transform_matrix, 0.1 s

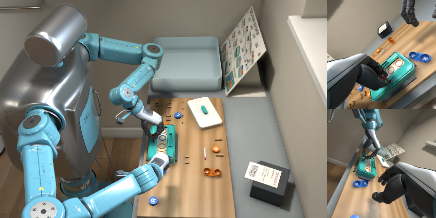R 419 -204 130, 0 25 -97, 43 87 22, 34, tips 15 22 124, 21 71 125, 4 71 125. L 380 -3 101, -1 0 -100, -100 0 1, 6, tips 15 -34 125, 24 -55 126, 6 -55 125. Base. Camera 513 -891 1067, -7 73 -68, 100 5 -5
right matrix: -0.901 0.433 0.000 0.419 0.419 0.873 0.249 -0.204 0.108 0.224 -0.969 0.130; gripper: 0.034; thumb: 0.015 0.022 0.124; index: 0.021 0.071 0.125; middle: 0.004 0.071 0.125
left matrix: 0.002 -1.000 -0.008 0.380 -1.000 -0.002 0.000 -0.003 0.000 0.008 -1.000 0.101; gripper: 0.006; thumb: 0.015 -0.034 0.125; index: 0.024 -0.055 0.126; middle: 0.006 -0.055 0.125
base: 0.000 0.000 0.000

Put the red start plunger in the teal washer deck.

right thumb: 0.015 0.022 0.125; middle: 0.004 0.071 0.126
left matrix: 0.002 -1.000 -0.017 0.379 -1.000 -0.002 -0.002 -0.004 0.002 0.017 -1.000 0.093; gripper: 0.000; thumb: 0.017 -0.046 0.121; index: 0.022 -0.046 0.123; middle: 0.006 -0.050 0.123
